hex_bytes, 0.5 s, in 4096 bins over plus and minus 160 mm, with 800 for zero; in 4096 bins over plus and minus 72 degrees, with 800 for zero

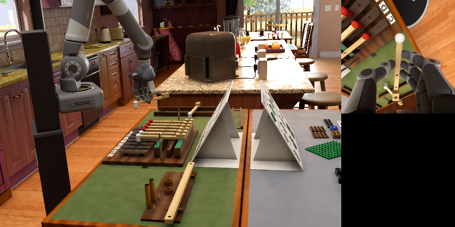R -151 464 1930, -2 100 4, -65 -5 76, 10, tips 0 -18 176, 30 16 178, 0 15 179, -30 15 179. Base. Camera 627, -2 27 96, 100 6 0

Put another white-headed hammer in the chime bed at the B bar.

B6E3317518027E19A8FFF800800800800800800800800800800800800800800800
